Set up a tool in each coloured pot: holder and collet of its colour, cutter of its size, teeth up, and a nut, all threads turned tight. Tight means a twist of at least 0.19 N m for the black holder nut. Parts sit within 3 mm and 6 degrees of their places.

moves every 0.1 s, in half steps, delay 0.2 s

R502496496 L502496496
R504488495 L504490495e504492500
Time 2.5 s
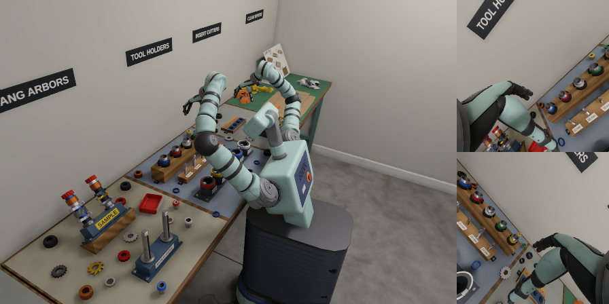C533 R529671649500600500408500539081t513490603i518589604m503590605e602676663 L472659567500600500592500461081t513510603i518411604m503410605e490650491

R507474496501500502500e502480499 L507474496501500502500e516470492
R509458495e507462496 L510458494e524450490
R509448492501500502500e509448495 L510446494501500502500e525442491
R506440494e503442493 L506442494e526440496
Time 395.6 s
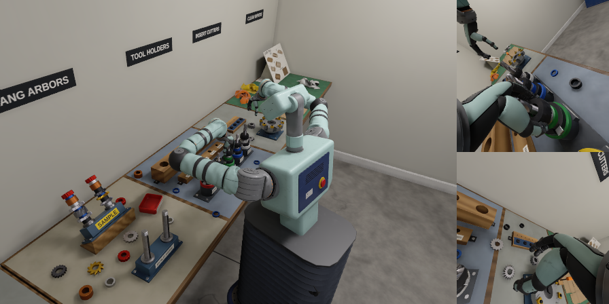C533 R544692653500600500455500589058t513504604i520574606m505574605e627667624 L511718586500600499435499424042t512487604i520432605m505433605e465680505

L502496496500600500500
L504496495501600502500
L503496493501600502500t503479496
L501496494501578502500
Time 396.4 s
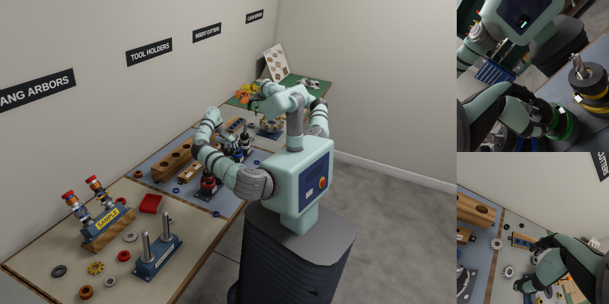C533 R544692653500600500455500589058t513504604i520574606m505574605e627667624 L511718586501600500406501533042t512489604i520434605m505434605e483680525

L501496494500500500500
hold
hold
hold
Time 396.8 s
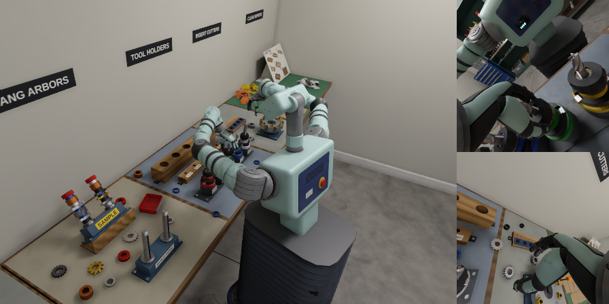C533 R544692653500600500455500589058t513504604i520574606m505574605e627667624 L511718586502600500406501534042t512489604i520434605m505434605e483680525

L501496494499498503500t502487498i500505499m500507498
L501496494499494503500t500498500i500501500m500501500
L501496494499482503500t500501500i500499500m500499500
L501496494499468503500t500501500i500498500m500498500
L499498494500440500500t501501500i500497500m500498500
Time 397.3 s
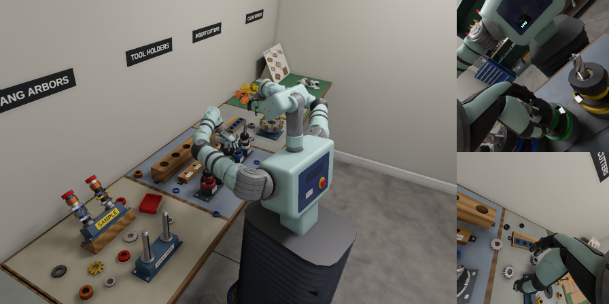C533 R544692653500600500455500589058t513504604i520574606m505574605e627667624 L512718586500600500404500528045t511491604i520433605m505434605e481680524

L500498496500412500500t501501500i500497500m500497500
L498496497500400500500t501503500i500496500m500495500
L498496497500398500500t501502500
L501498497500396500500
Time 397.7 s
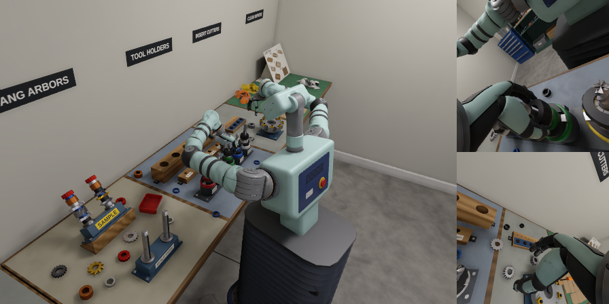C533 R544692653500600500455500589058t513504604i520574606m505574605e627667624 L511718586500600499405499470050t512493604i520430605m505430605e470683512

L501498497503398501500
L501496497503400501500
L502496496502398499500
L501496497502398499500
